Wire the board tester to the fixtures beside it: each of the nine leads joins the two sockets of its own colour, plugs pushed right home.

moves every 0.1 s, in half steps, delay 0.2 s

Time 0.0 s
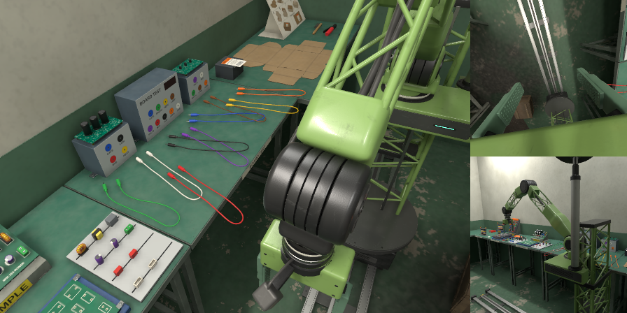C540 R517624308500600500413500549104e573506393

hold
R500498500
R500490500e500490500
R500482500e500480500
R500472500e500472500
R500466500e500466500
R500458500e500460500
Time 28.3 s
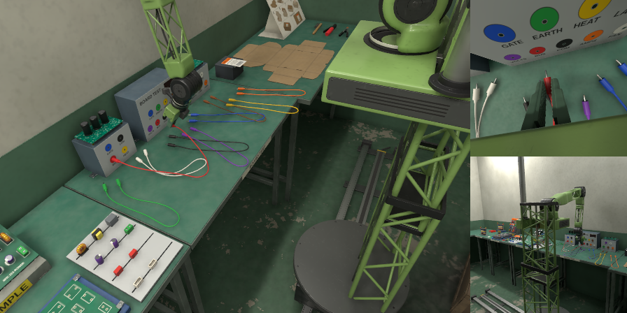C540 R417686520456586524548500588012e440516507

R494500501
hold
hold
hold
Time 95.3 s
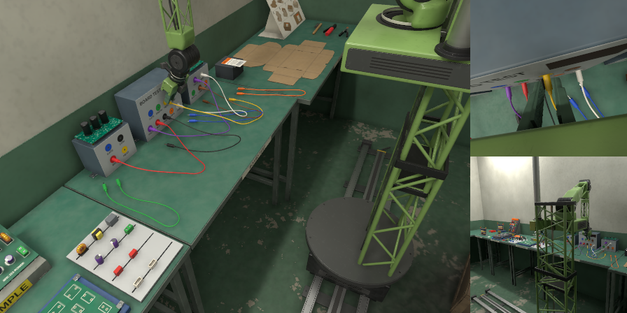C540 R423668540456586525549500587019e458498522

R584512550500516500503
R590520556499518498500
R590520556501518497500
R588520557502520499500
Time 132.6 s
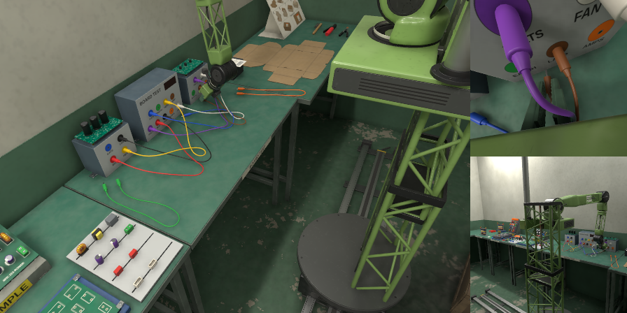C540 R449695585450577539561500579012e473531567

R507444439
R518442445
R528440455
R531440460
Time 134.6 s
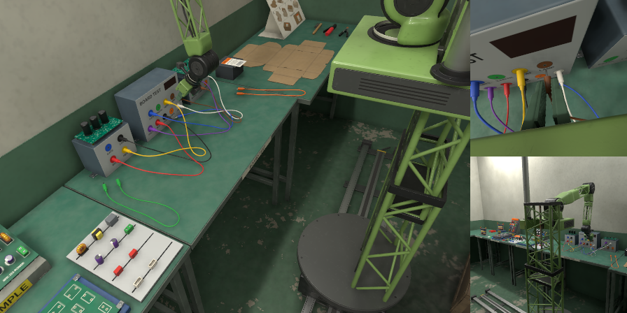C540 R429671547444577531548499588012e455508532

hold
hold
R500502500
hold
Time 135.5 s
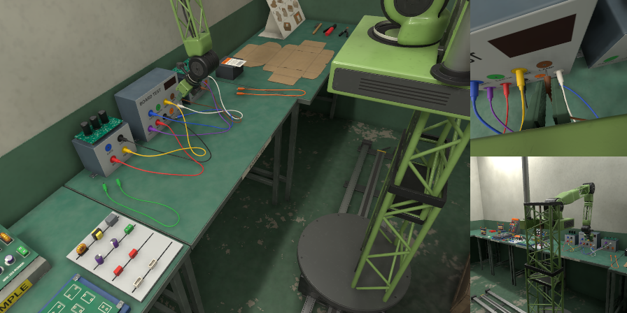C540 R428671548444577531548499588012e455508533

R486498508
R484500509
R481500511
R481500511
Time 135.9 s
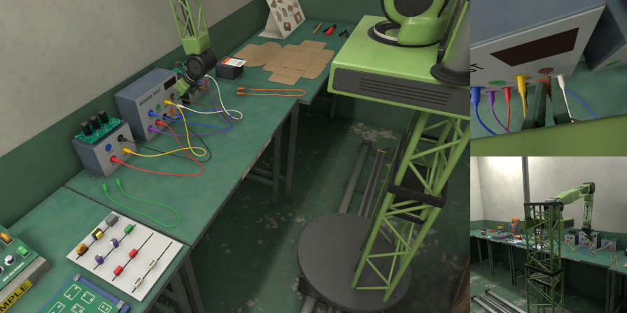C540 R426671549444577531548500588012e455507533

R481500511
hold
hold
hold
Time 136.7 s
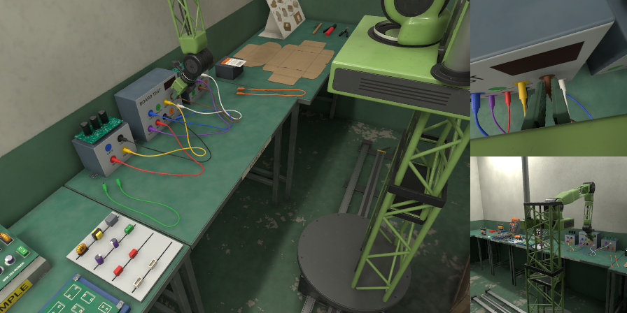C540 R424671550445578530548500588012e455506533

R495500503
R498500501502500504510
R500500500501500502507
hold
hold
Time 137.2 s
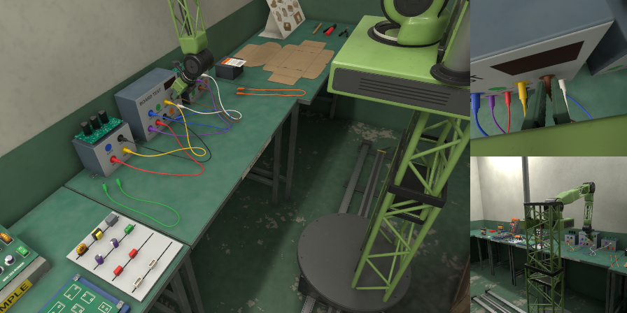C540 R424671550444577530548500588020e455507533

R502498499
R510490497
R518480492500498500500
R535478492501490497500
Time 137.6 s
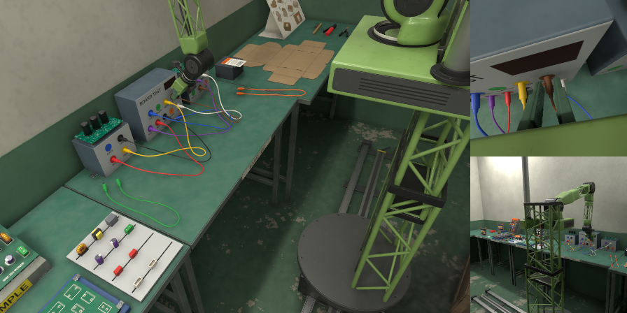C540 R424670550444577531548500588019e455506533

R546482497500480496500
R552496508498472492500
R549508514497466490500
R546516518497464490500
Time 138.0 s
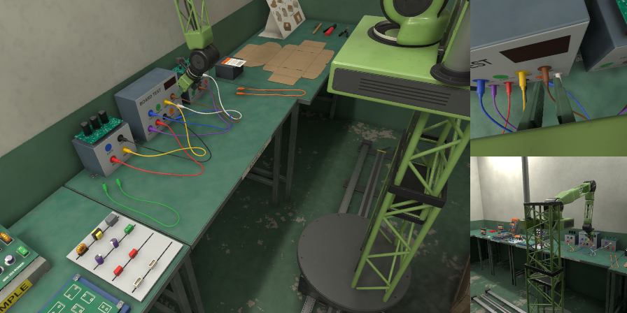C540 R432666549443578525539499592019e461502540

R545520519498464492500
R541524521498466492500
R537532521497466490500
R521548518497468490500
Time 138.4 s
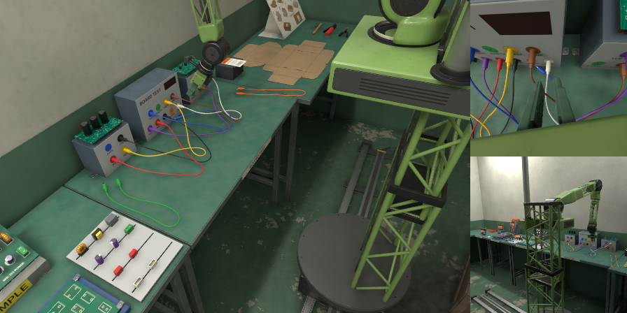C540 R442670553444582509513498599019e470504555

R504566516498472492500
R493572508499476494500
R489560506500482496500
R492538502501490497500
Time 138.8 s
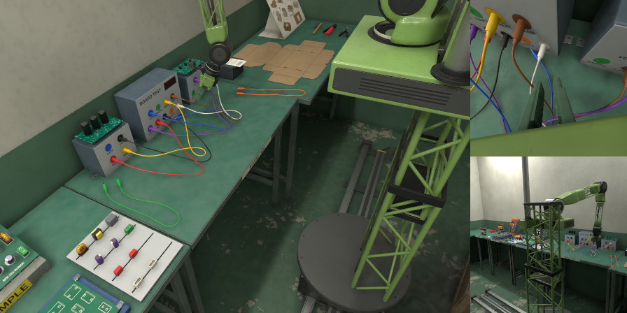C540 R445682556449586495490500600019e473514563

R496520500499496498500
R497508499
hold
hold
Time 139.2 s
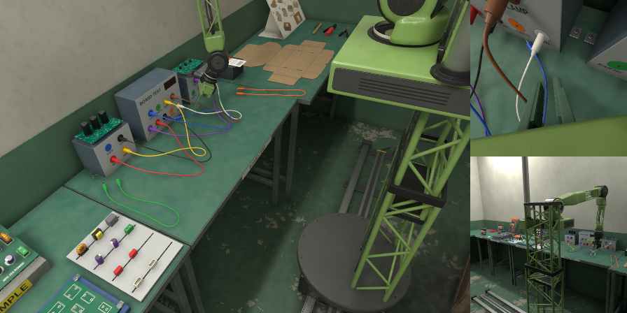C540 R444689557451587491483500599019e473519564

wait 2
R494504494500498500500
R485510490
R475518484502496499500
R472526481503494501500
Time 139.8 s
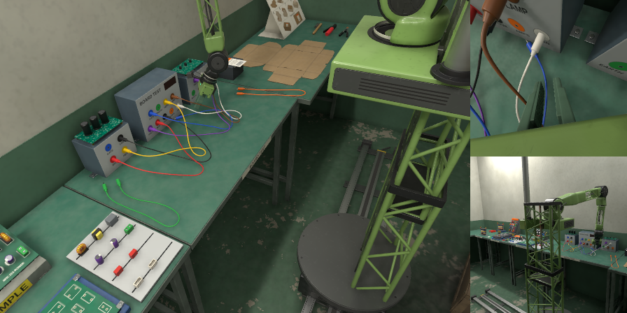C540 R443690556451587491483501598019e471520563

R474532487
R481532494
R487520498
R495510498
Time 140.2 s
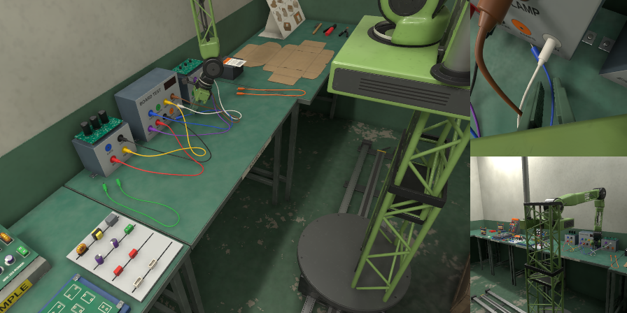C540 R437697553451587491480499598019e467526560

hold
R498504501500500500482
hold
hold
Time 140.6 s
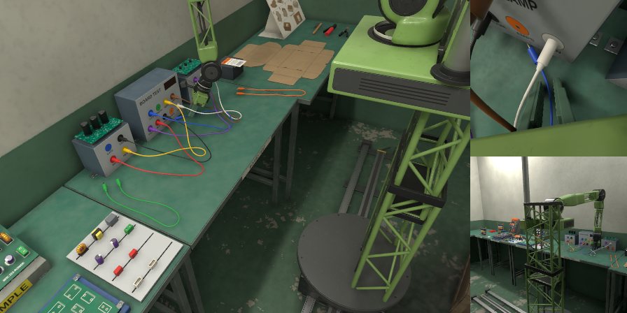C540 R436698553451587490480500598019e467527559

hold
hold
hold
R513500507500504500500
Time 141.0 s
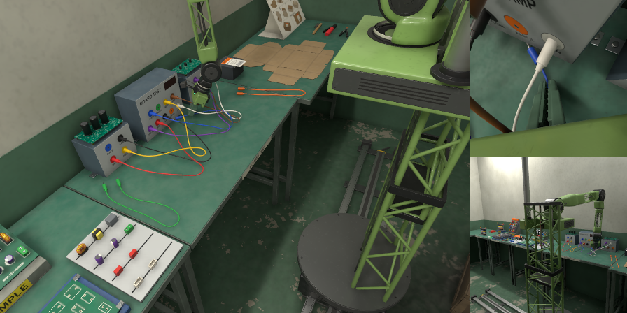C540 R436698553451587491480499598003e467528559

R527498515500508500500
R539498522500512500500
R548500526500514500500
R552500528500514500500
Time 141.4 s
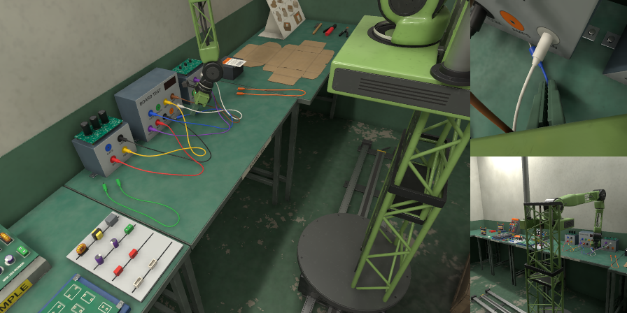C540 R441698556451587493485499599003e469528562

R555500529500514500500
R551498527500514500500
R547500524500514500500
R532500517500510500500
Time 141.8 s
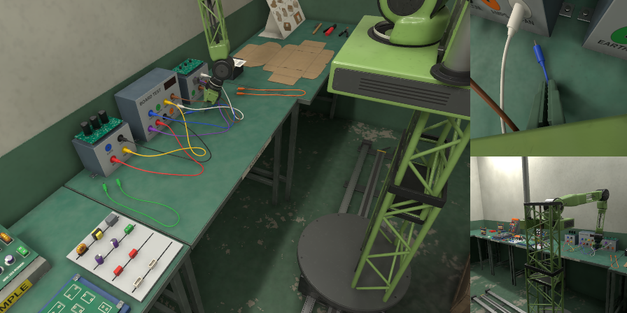C540 R453698562450587499496499600003e476528570

R517500511500506500519
hold
R503500501
hold
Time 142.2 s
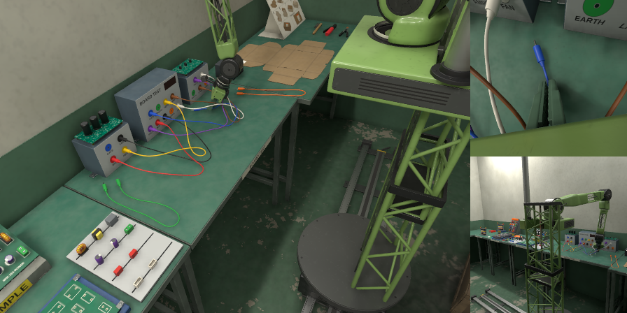C540 R457698564450587501501499600012e479528573

R499500498
R495492498
R487480498
R475464496500494500500
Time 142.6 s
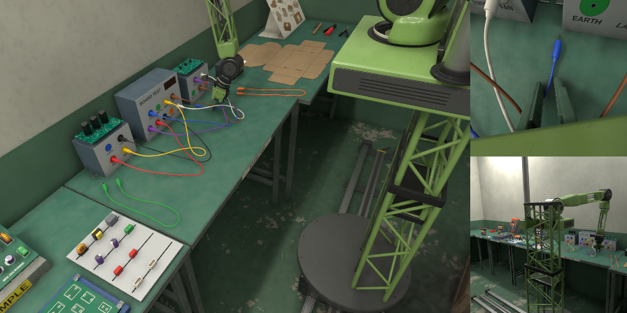C540 R457697564450587501501499600022e479527573

R463454495500490500500
R458458494500486500500
R462470493499484498500
R474482494499488498500
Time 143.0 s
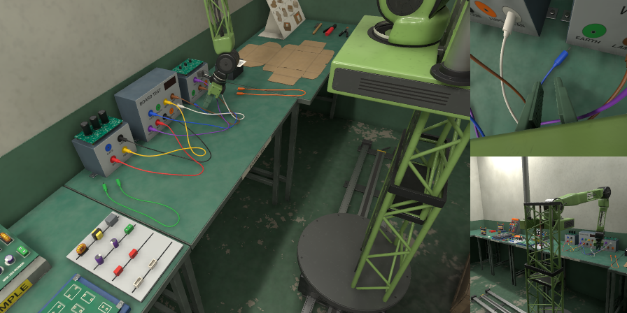C540 R451689563450587499496499600022e477519569

R486492496
hold
hold
hold
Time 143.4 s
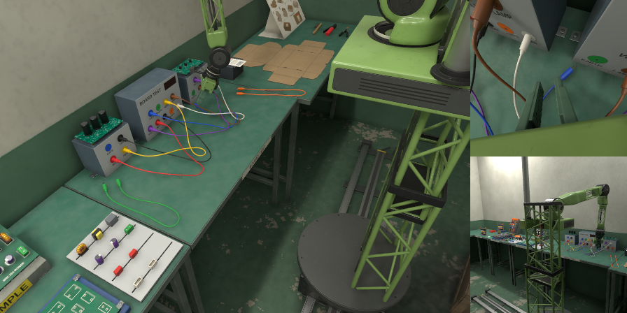C540 R446686562451587495489500599022e476516567

R499500503499512503500
R498500508500524504500
R496502509502530504500
R496502509502534504500
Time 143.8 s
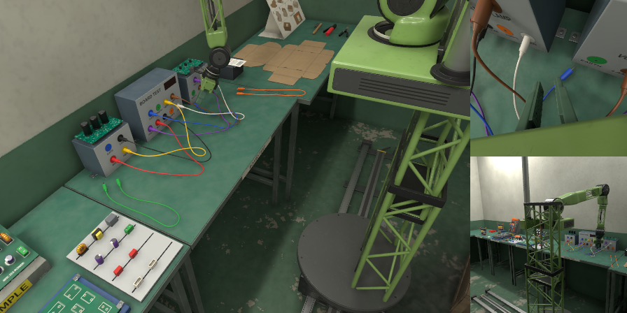C540 R446686563450586498495500600022e475516566

R496502509502536504500
R497500511502534504500
R497500511502534504500
R499502510502536504500
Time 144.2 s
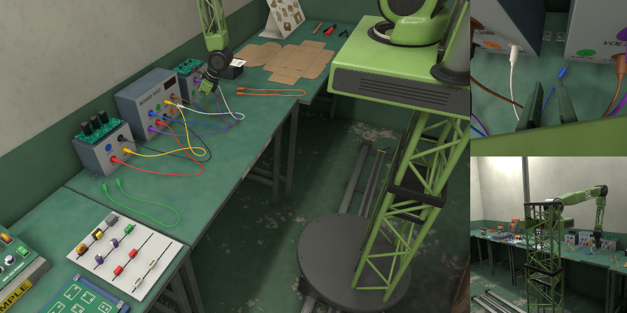C540 R445686565449585513523499597022e471518562

R499502510502536504500
R499500510502536504500
R500500509502536504500
R500502509502534504500
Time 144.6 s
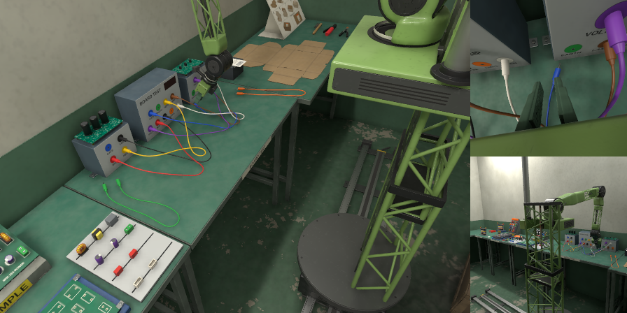C540 R445687567451583526545499589022e467519557

R499502510502534504500
R499500510502534504500
R499500507502532504500
R501502506504528503500
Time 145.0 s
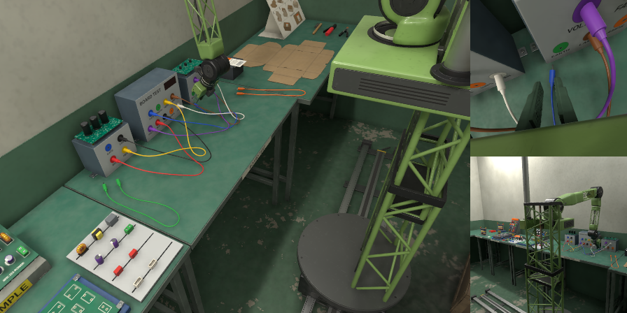C540 R445687570458582540569500572022e462520551

R503502505503518501500
R501500502
hold
hold
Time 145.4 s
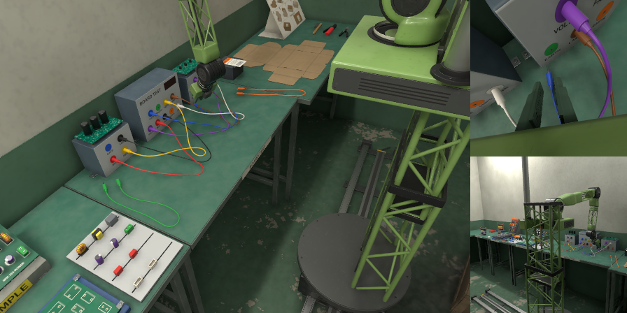C540 R445687571463581546578500562022e460521547

hold
hold
R495510503
R490524508500502500500
R488540511
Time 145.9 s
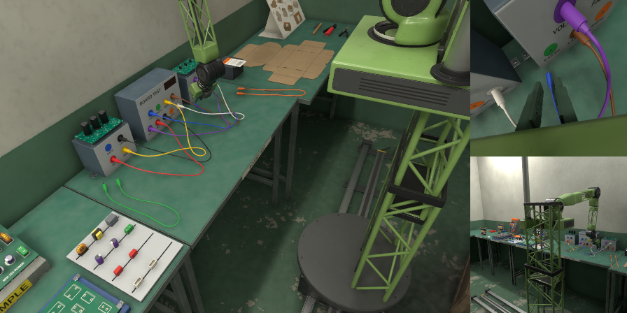C540 R445688571463581546578500562022e459522547

R489546513499502498495
R491534509
R496520505
R498508501
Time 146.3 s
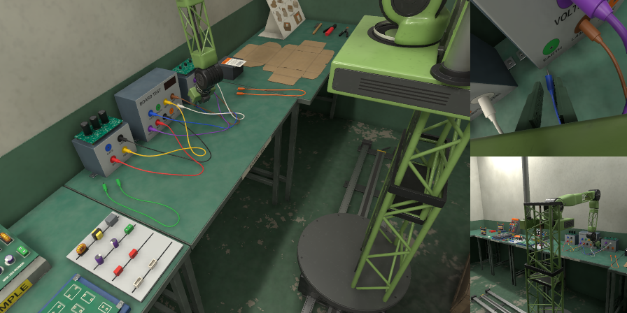C540 R442696573465581546579500561022e459530548

hold
R500500500500500500483
hold
hold
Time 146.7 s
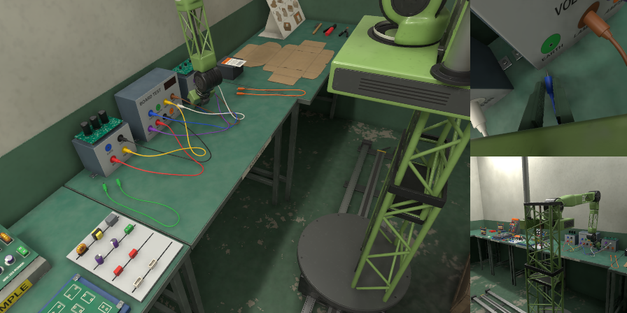C540 R442697573465581547579500561015e459531548

hold
hold
hold
R505488493
R510474485
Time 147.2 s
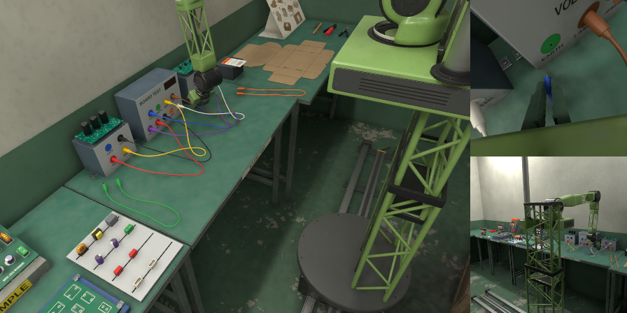C540 R442697574465581547579500561012e459531548

R521454475
R528438464
R533424457
R537420455
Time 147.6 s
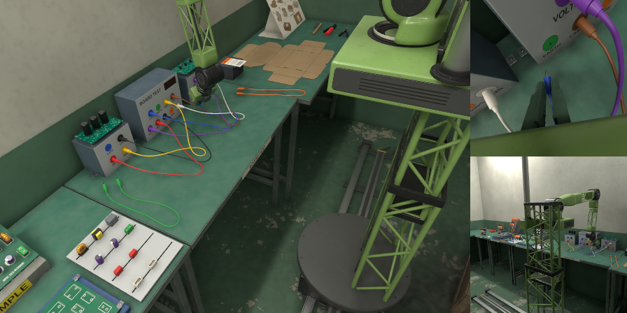C540 R446688568464581547579500561012e458522545

R535422456
R531430460
R522448470
R514468481
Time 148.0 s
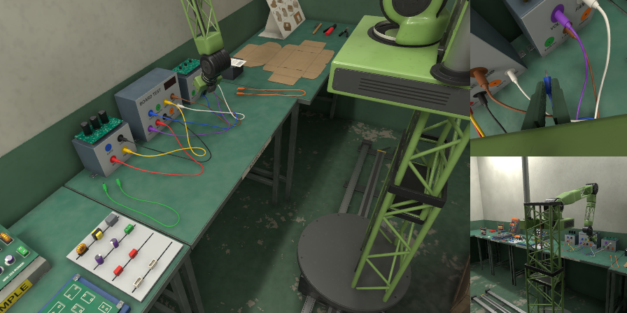C540 R454670558464581547579500561012e459506539

R505486493
hold
R500500500
hold
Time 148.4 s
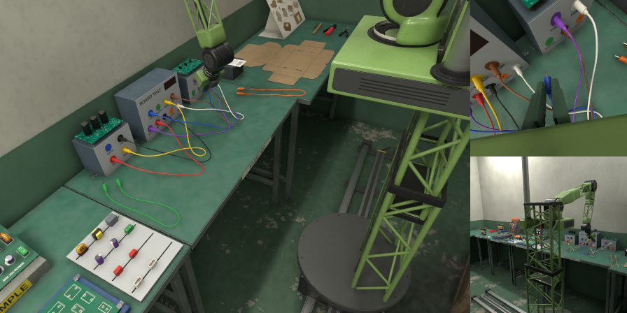C540 R455667556465581547579500561012e459502537

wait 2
B500503500
B500510500
B500520500
B500531500
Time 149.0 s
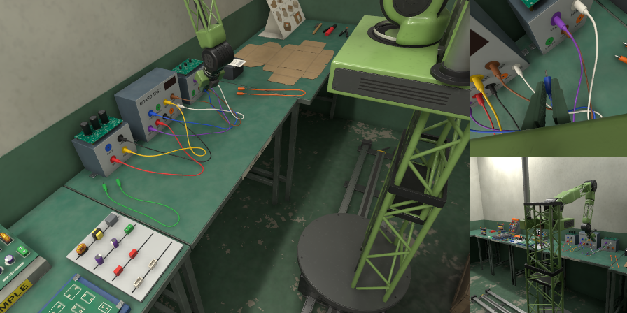C540 R455667556464581546579500561012e458502536

B500540500
B500548501
B500554501
B500559500
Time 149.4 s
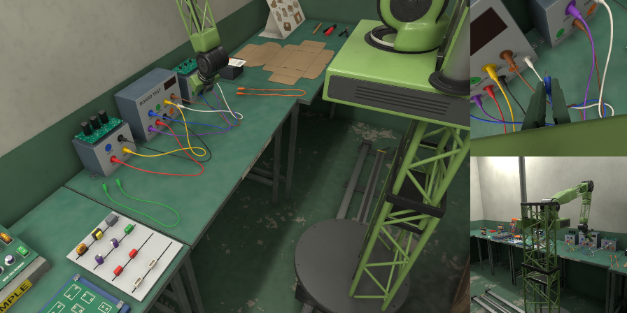C540 R448667543464581546579500561012e450502521

R500500500 B500562500
B500563500
B500562501
B500560501
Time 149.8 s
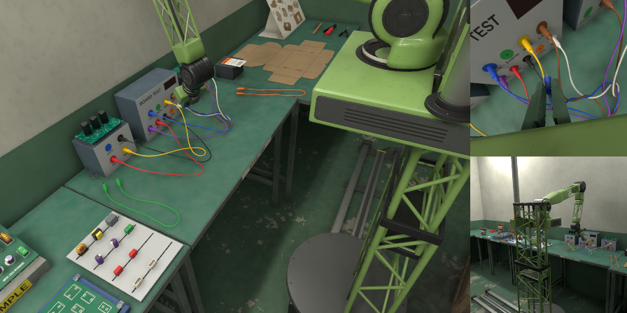C540 R436667520464581547579500561012e438502498

B500556500
B500550500
B500542500
B500533501
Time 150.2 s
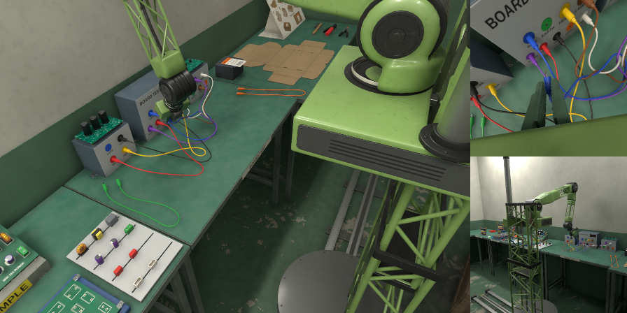C540 R423667497464581547579499561012e426502476

B500524501
B500514500
hold
hold
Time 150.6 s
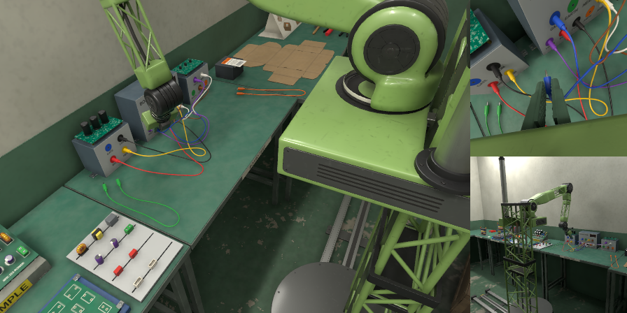C540 R417667485464581547579499561012e420502466

hold
hold
hold
hold
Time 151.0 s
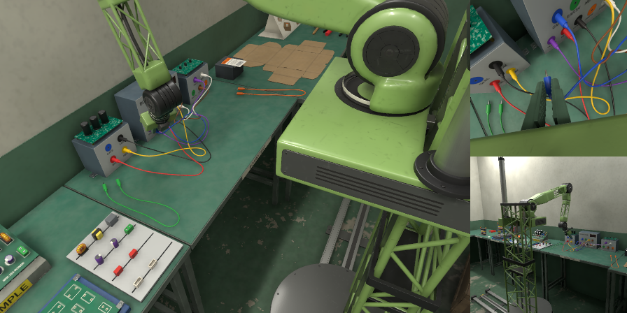C540 R417667485464581546579500561012e420502467

R500500500
hold
hold
hold
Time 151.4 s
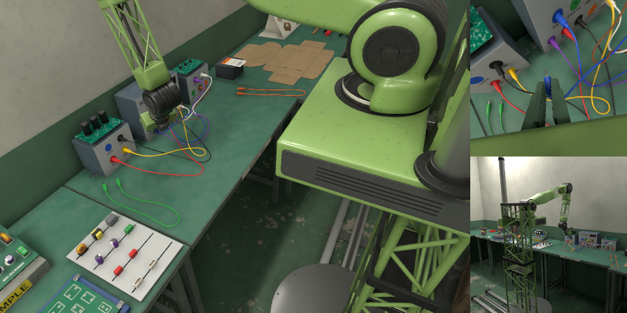C540 R417667485464581546579500561012e420502467

hold
hold
R491500491500496500500
R479500482500492500500
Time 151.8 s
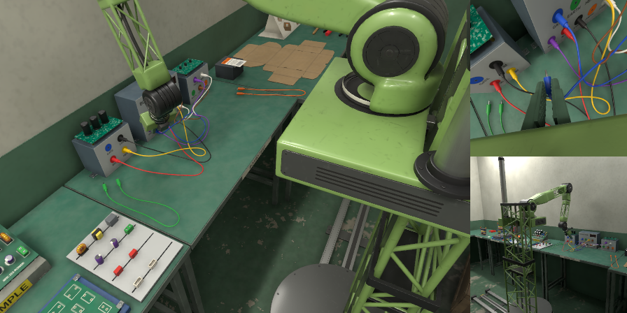C540 R417667485464581546579500562012e420502467

R459500467500484500500
R441502455500478500500
R429502445498474501500
R420504441498470501500
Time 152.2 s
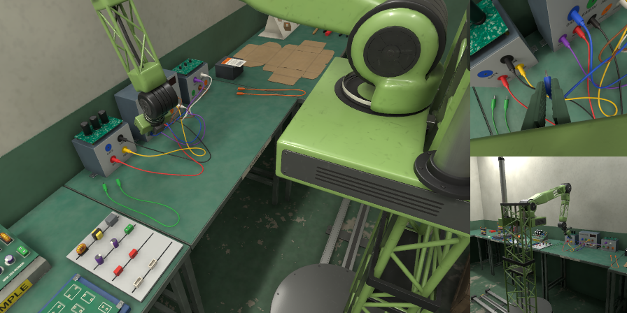C540 R409667479460581543572499570012e417502461

R417512445498470501500
R419522451497472499500
R432522462498478501500
R449516473498484501500
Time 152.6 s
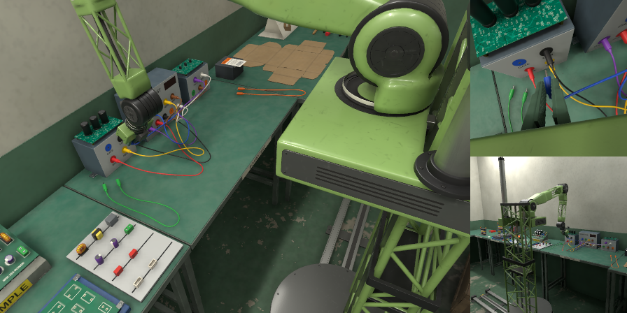C540 R390671467451581532553499585012e413504452

R471510484498490501500
R485506492
hold
R497502499500500500500
